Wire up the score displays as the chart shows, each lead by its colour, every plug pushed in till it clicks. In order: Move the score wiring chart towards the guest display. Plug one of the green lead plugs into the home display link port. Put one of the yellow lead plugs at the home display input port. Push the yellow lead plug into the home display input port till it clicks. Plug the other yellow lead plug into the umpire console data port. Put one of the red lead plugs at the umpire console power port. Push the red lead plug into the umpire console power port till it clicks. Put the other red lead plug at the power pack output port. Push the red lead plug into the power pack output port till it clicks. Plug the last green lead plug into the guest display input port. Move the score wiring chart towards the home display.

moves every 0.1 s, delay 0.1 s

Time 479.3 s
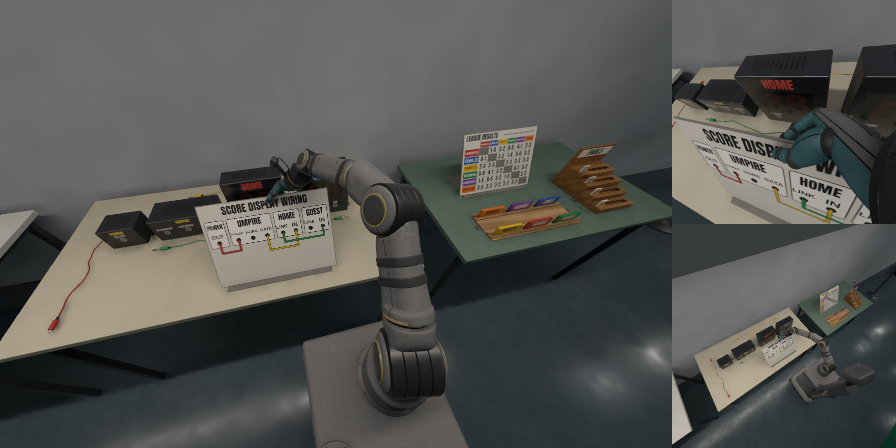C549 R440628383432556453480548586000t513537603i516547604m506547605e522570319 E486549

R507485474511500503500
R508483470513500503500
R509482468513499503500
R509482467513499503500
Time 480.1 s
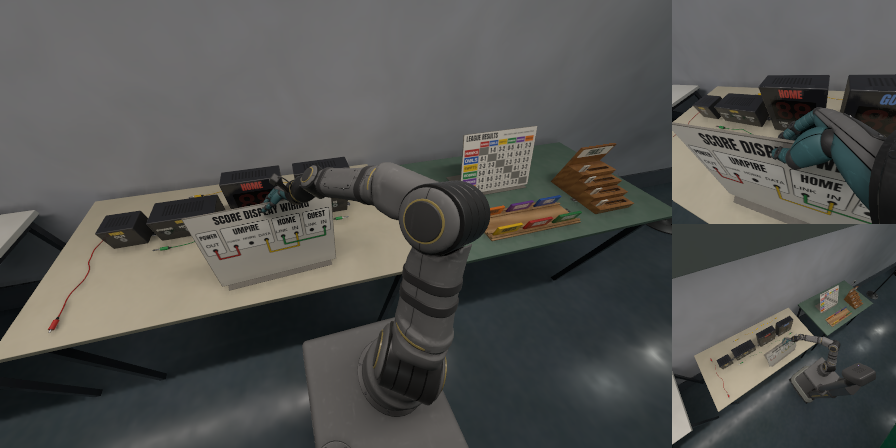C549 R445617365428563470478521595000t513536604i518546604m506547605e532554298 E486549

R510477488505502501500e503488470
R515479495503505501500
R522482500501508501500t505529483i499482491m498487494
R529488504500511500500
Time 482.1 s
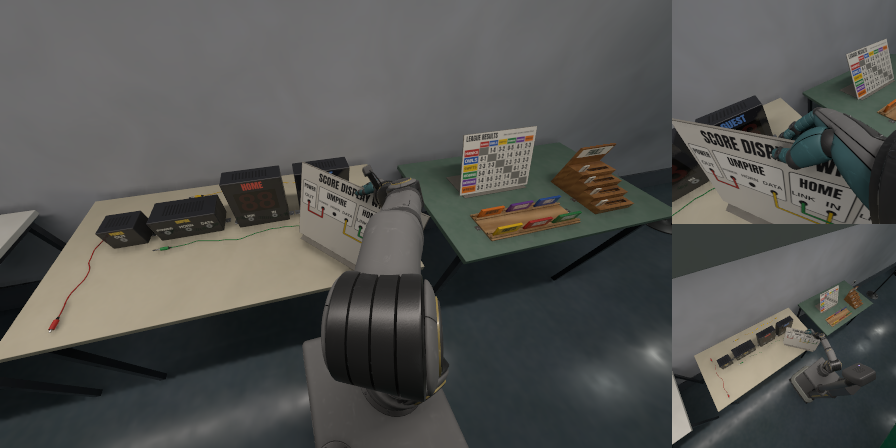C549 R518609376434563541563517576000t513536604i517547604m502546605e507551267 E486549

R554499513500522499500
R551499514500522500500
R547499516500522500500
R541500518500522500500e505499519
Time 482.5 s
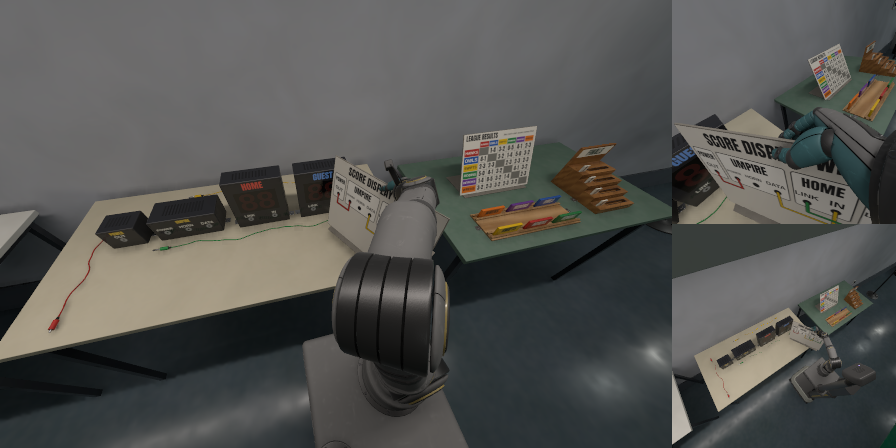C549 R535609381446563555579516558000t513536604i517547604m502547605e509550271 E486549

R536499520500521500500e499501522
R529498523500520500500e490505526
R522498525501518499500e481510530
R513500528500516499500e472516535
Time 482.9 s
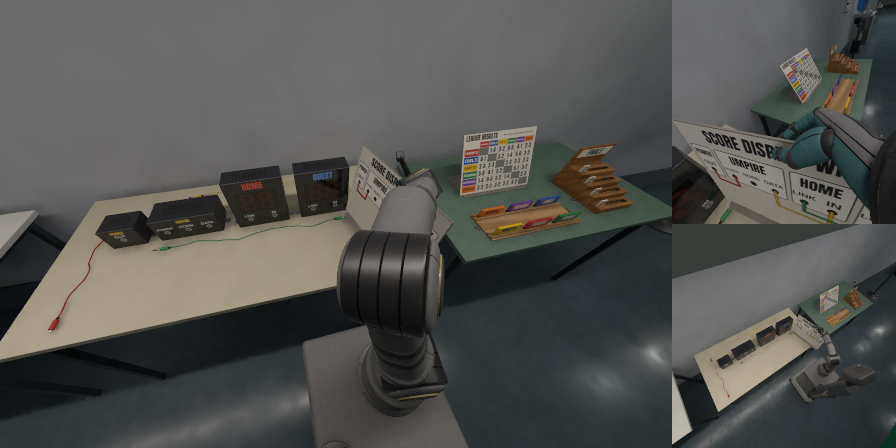C549 R546609388460563566591516539000t513536604i517546604m502547605e508551279 E486549

R506504529500514500500e467521537
R500509528500512500500e470523535
R499514523500509500500t504528483i499480489m502489494e478520530
R500518516500505501500e491513522
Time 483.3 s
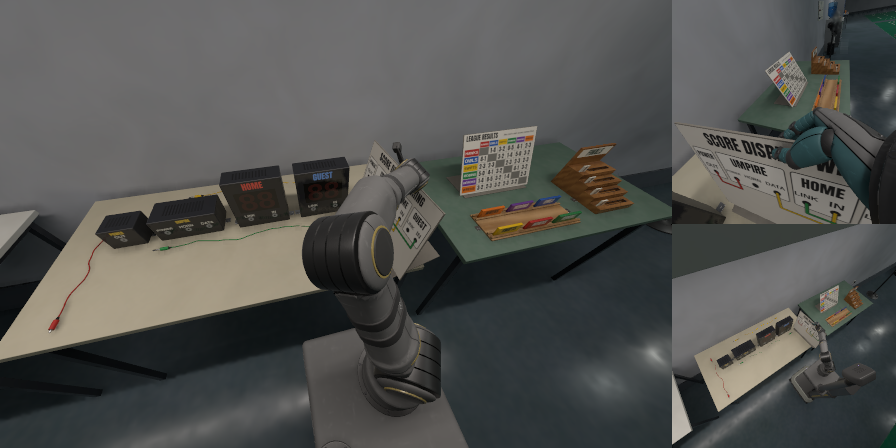C549 R547611397470563571595516526000t513536604i517546604m503547605e499558290 E486549

R504520509499503502500
R510519505499501504500
R515517504498500506500i498481490m498488493
R521514505498500508500
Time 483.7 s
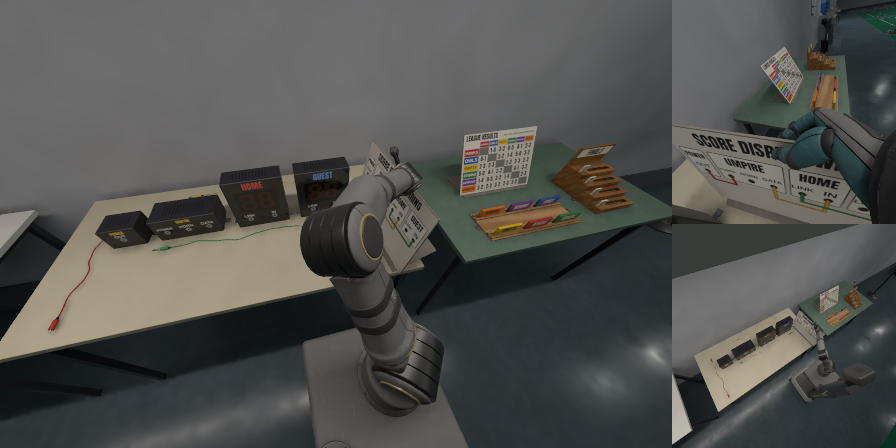C549 R550618400469563571595520523000t512536603i518546604m504547605e501559295 E486549

R525512506498500510500
R527510506498500511500t506529483i498482490m503490495
R527510506498500511500
R527510505498500511500e515508523
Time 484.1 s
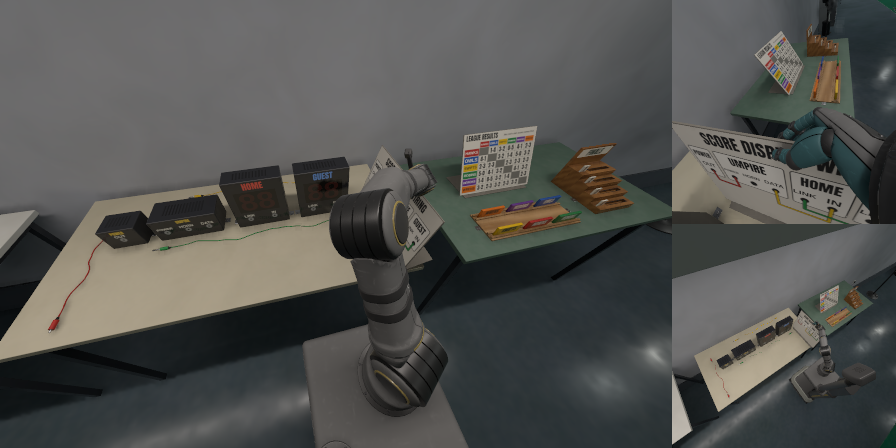C549 R557622402462561570592531523000t512536604i518546604m502547605e509558301 E486549

R525511505497500510500e509513526
R524511505497500510500e506517527
R523511505497500509500e503521529
R522511504498501509500e496530532
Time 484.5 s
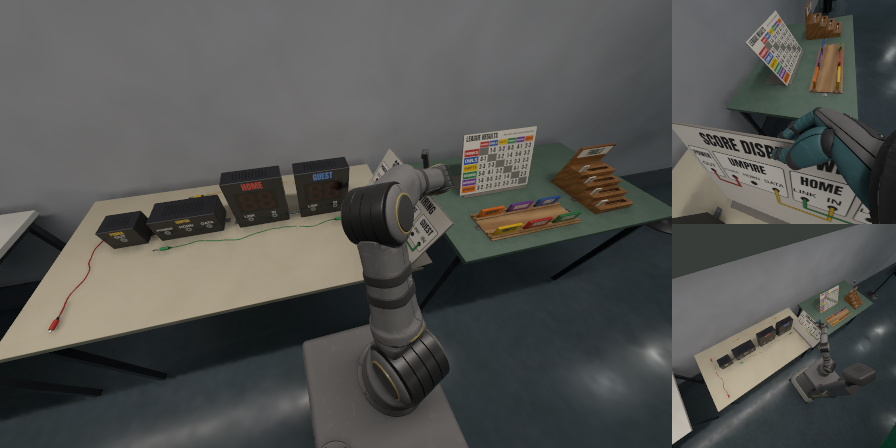C549 R565625403455559568588542521000t513536604i518546604m503547605e512563309 E486549

R518509504499500507500e489537534
R513506504499500506500e486539531
R508503503e487535525
Re492523515
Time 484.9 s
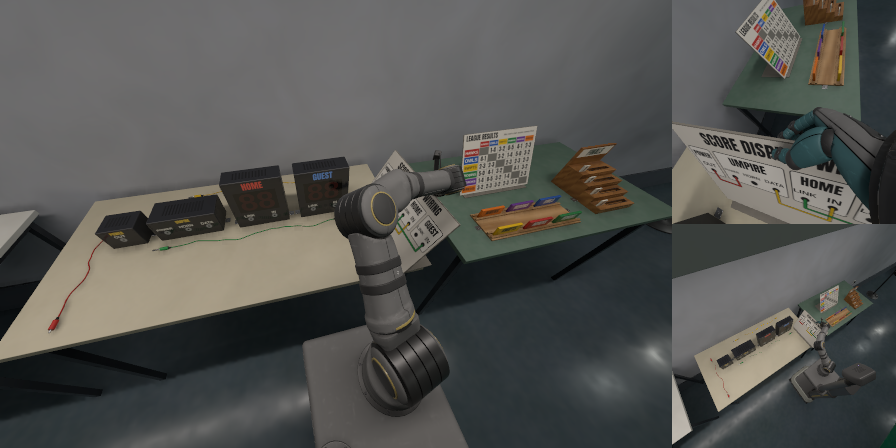C549 R570628404451556567585549520000t513536604i518546604m503547605e508575320 E486549

hold
R501500500
Rt505528484i498481490m501489495
hold
hold
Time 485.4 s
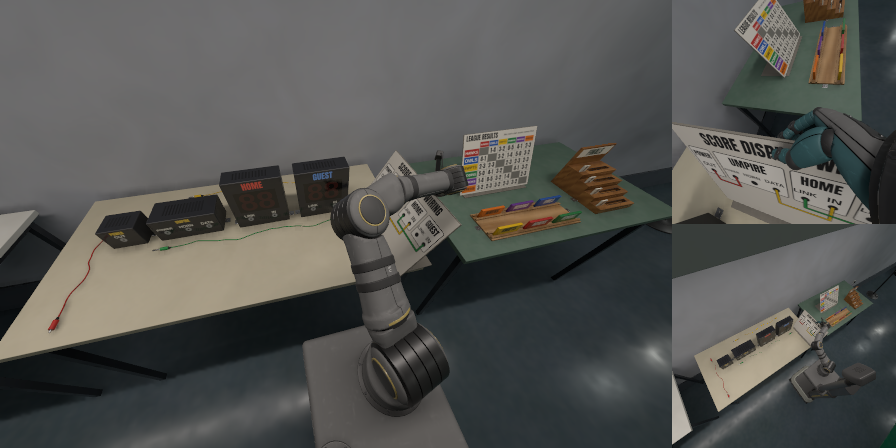C549 R570628405451556567585549520000t513536604i518546604m502547605e507578321 E486549

hold
hold
R499500499
hold
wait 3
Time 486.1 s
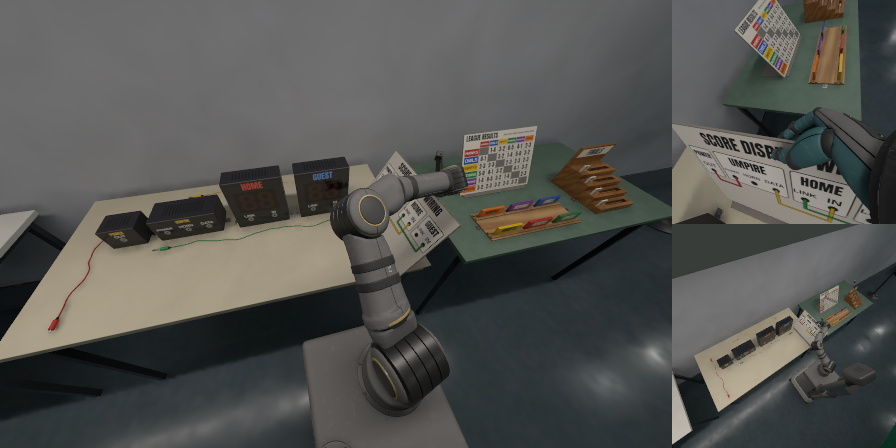C549 R570628404451556567585549520000t513535604i518546604m502547605e507578321 E486549

Rt502515493i499490495m501494497
Rt499500500i500499500m500499500
Rt500499500i500501500m500501500
Rt500499500i500502500m500502500
Rt501499500i500502500m500502500
R500500501t500498500i500503500m500503500
Rt500489500i500509501m500508500
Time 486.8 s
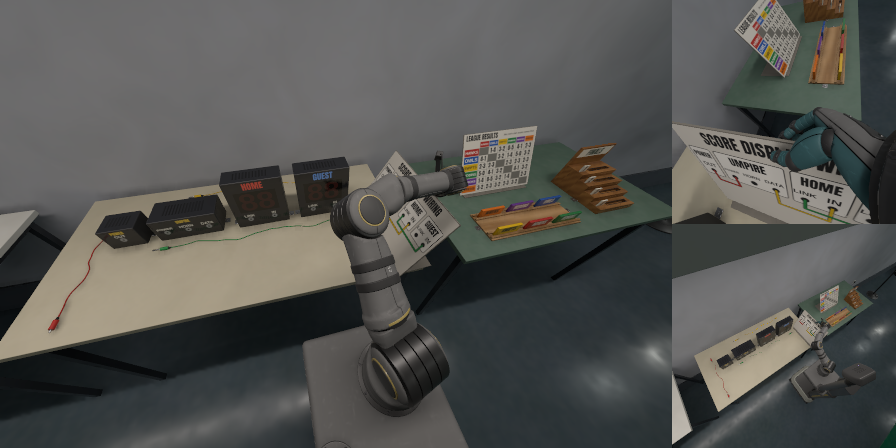C549 R570628404451556567585549520004t512532604i518549605m502549605e507578321 E486549

Rt500486500i500513501m501511500
Ri500510500
Ri500504500
hold
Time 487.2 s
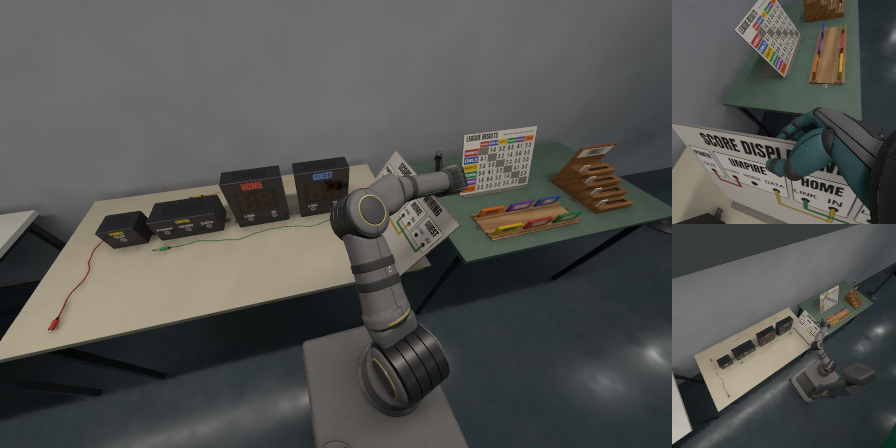C549 R570628405451556567585549520028t512519604i518561605m503560605e507578321 E486549

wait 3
R502498497
R504495494
R508491488
R512487483
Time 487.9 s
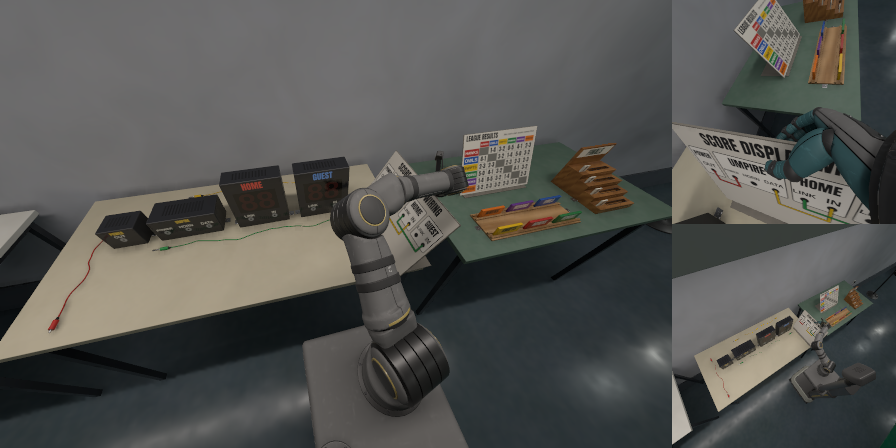C549 R571628403451556567585549520029t512518604i518560605m503560605e507577321 E486549

R517483477
R520480473e505492496
R519478471e503494497
R516477472e501494495
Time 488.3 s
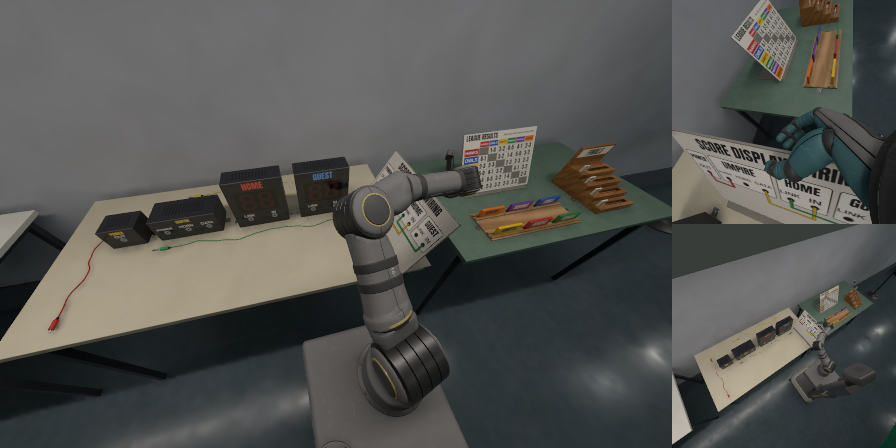C549 R576622396451556567585549520029t512518604i518560605m503560605e509574319 E486549

R507474474e497490490
R496471476e491487485
R482468479e481487480
R468466482e472490475
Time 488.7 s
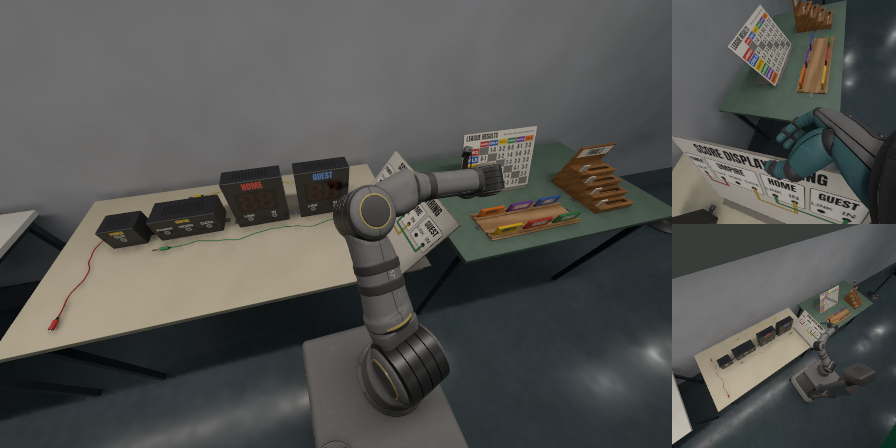C549 R578614387451556567585549520029t512518604i518560605m503560605e506570315 E486549

R461466485e468494474
R460468488e468498475
R466473491e474501480
R475479494e481502485
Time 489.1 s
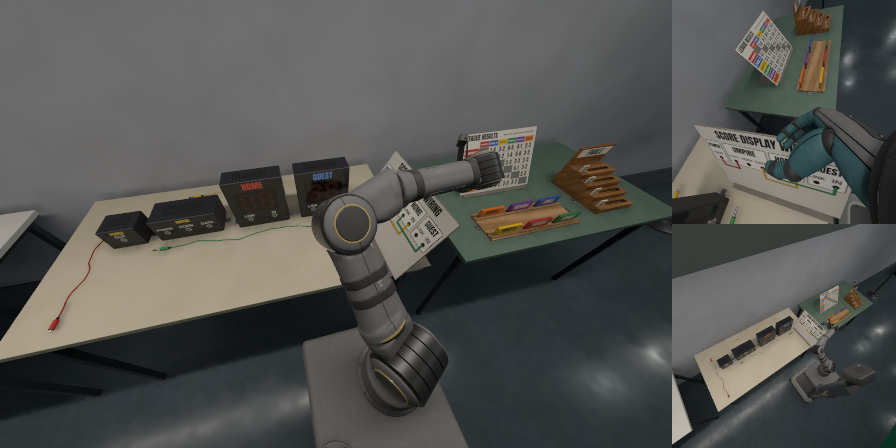C549 R566603382452556567585549520029t512518604i518560605m503560605e496569307 E486549

R484487496e489501491
R492493498e495500495
Re498500498
hold
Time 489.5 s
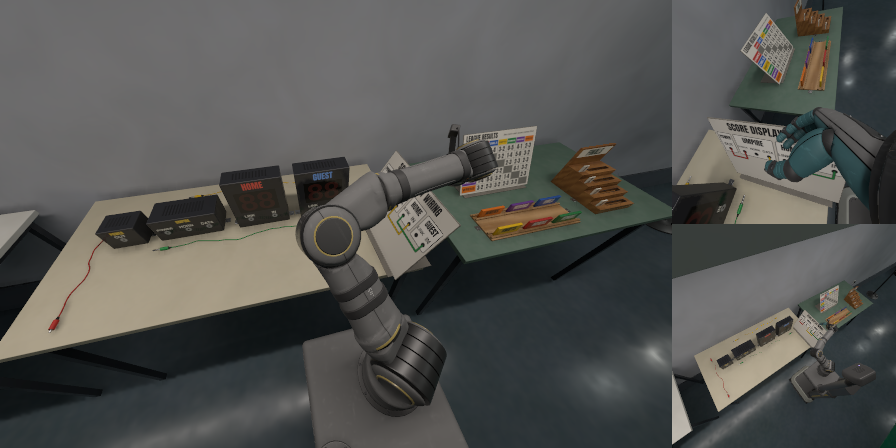C549 R561599381451556567585549520029t512518604i518560605m503560605e493569304 E486549

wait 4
R501500501
hold
hold
R501500501
hold
hold
Rt500499500i500502500
Rt500493502i499509502m501492495
Rt500483501i497519501m501480481
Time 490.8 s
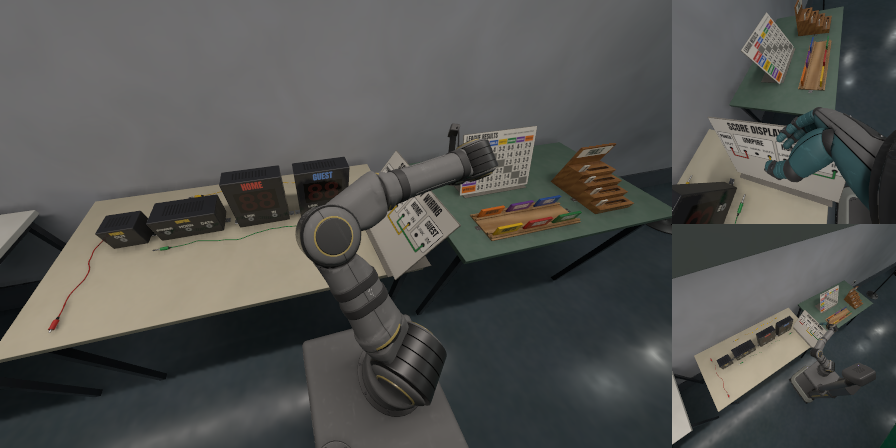C549 R561599381451556567585549520030t512518604i518561605m503560605e493569304 E486549

Rt500476500i496524499m502479468
Rt500478498i496519497m502487468
Rm501495480
Rm500498488
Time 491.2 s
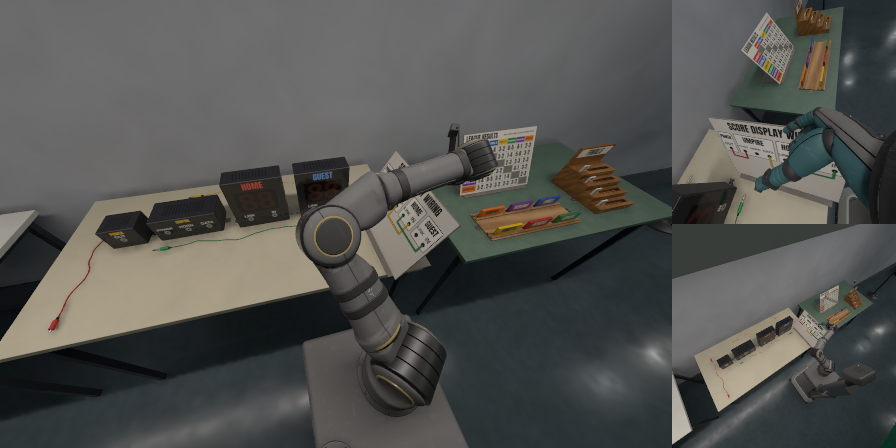C549 R561599381451556567585549520056t512493604i513587605m505538571e493569304 E486549

hold
Rm500500496
hold
hold
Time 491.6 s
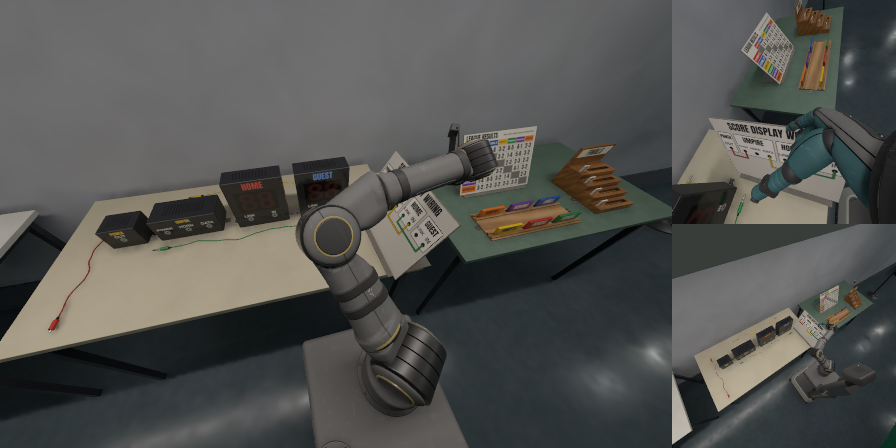C549 R561599381451556567585549520060t512490603i513588604m505537562e493569304 E486549

B501502500
B506508500
B514518500
R498500502500500500500 B522529499
B529539499
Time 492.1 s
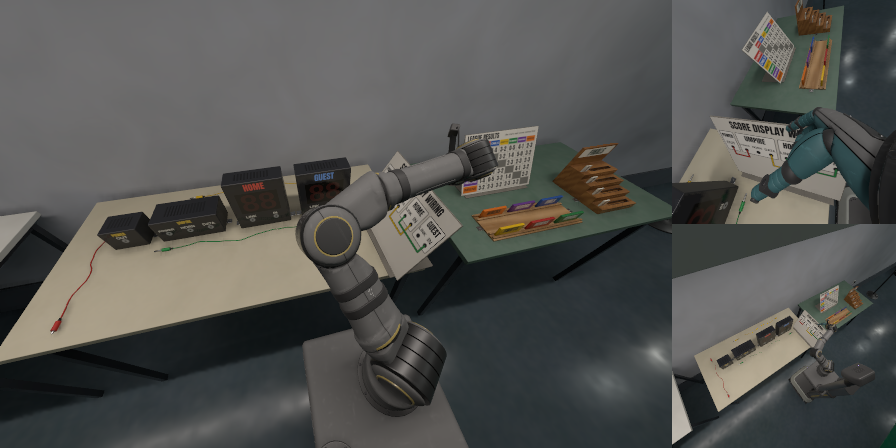C549 R561599381451556567584550521060t512490603i513588604m505537562e490569306 E486549

B535547499
B539552499
B541554498
B542555498
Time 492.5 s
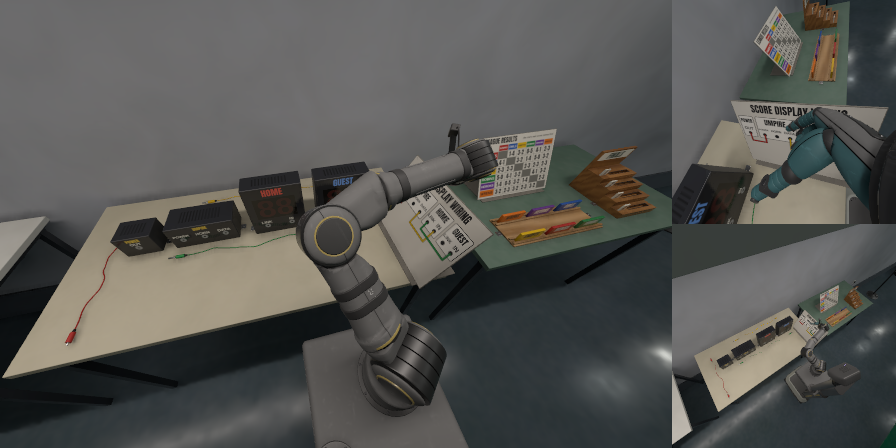C549 R561598381451556567584549521060t512490603i513588604m505537562e490569306 E486549

B541554498
B538550499
B533544499
B526536499
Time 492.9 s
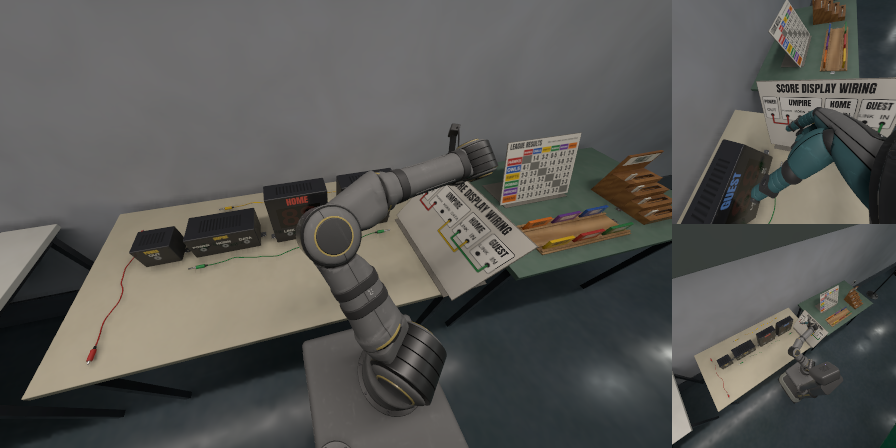C549 R561598381451556567585549520060t512490603i513588604m505537562e491569305 E486549

B519526499
B511515500
hold
hold
